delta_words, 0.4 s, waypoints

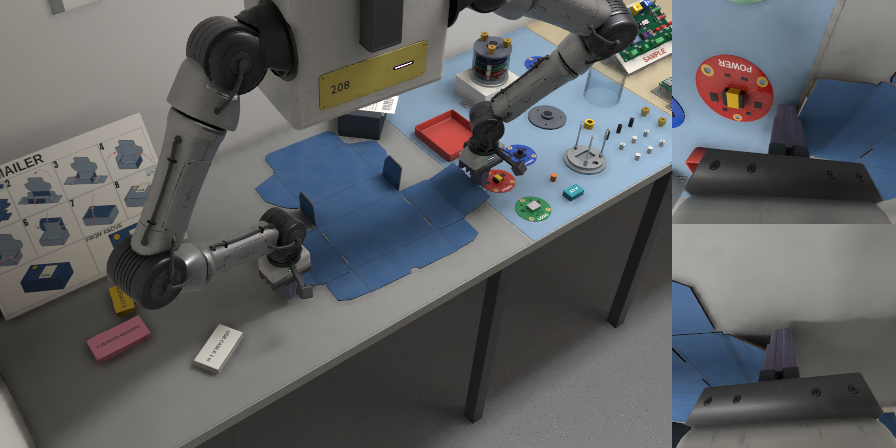R -122 1300 1120, 0 100 0, -79 0 -61, 0. L 319 1304 1459, 0 100 1, -80 0 -60, 0. Base. Camera 2151, -1 70 71, 100 2 0

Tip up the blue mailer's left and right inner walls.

R left 48 near 3 cw 4 open 1 L left 24 down 1 near 40 cw 4 open 1 B500499500
